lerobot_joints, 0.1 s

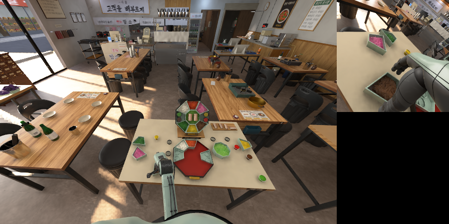R joints -46 -8 119 6 -74 -10, 351 335 855, 0 0 -100, 56 83 -1, 104, tips 19 -5 149, 31 117 150, 8 118 150, -13 48 80. Torso joints 694. Base. Head 38 40. Camera 97 52 1684, 60 47 -64, 61 -79 0
{"j1.pos": -45.7, "j2.pos": -8.1, "j3.pos": 118.8, "j4.pos": 6.2, "j5.pos": -74.5, "j6.pos": -9.8, "grip.pos": 90, "thumb_x.pos": 19.1, "thumb_y.pos": -5.2, "thumb_z.pos": 148.7, "index_x.pos": 30.9, "index_y.pos": 117.4, "index_z.pos": 150.1, "middle_x.pos": 8.4, "middle_y.pos": 117.6, "middle_z.pos": 149.8, "ring_x.pos": -13.3, "ring_y.pos": 48.1, "ring_z.pos": 79.6, "t1.pos": 694.0, "forward.pos": 0.0, "left.pos": 0.0, "turn_left.pos": 0.0, "pan.pos": 37.9, "tilt.pos": 40.0}

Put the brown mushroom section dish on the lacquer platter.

{"j1.pos": -45.8, "j2.pos": -8.6, "j3.pos": 117.3, "j4.pos": 6.2, "j5.pos": -72.3, "j6.pos": -9.9, "grip.pos": 78, "thumb_x.pos": 19.1, "thumb_y.pos": 2.8, "thumb_z.pos": 148.7, "index_x.pos": 30.9, "index_y.pos": 109.4, "index_z.pos": 150.1, "middle_x.pos": 8.4, "middle_y.pos": 108.6, "middle_z.pos": 149.8, "ring_x.pos": -13.3, "ring_y.pos": 48.1, "ring_z.pos": 79.7, "t1.pos": 694.0, "forward.pos": -0.1, "left.pos": 0.0, "turn_left.pos": 0.0, "pan.pos": 37.9, "tilt.pos": 40.0}
